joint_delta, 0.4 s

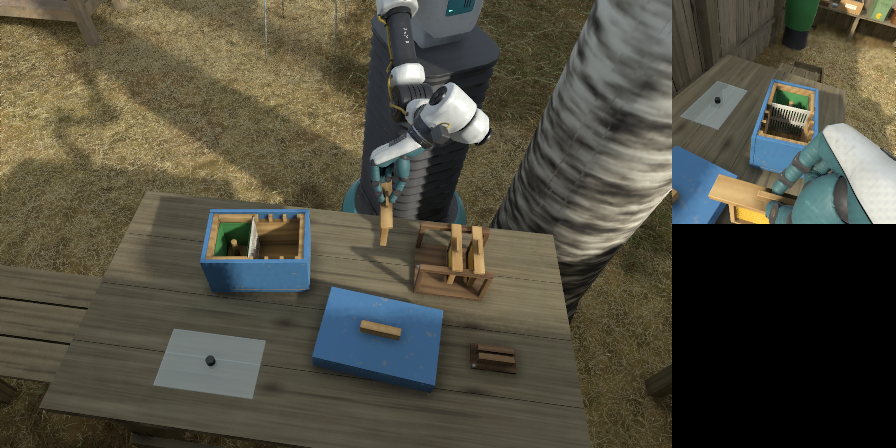R joints 53 11 73 -39 -113 101, 562 -442 286, 38 -19 -91, -50 -87 -2, 2, tips 15 32 124, 16 53 126, 6 45 63, -10 42 56, -22 42 51. Torso joints 363. Base. Camera 1120 -771 1037, -56 22 -80, 35 93 1

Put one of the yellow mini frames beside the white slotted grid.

R450644552638517466499t501513496i502487495m500500500r500499501l500500500
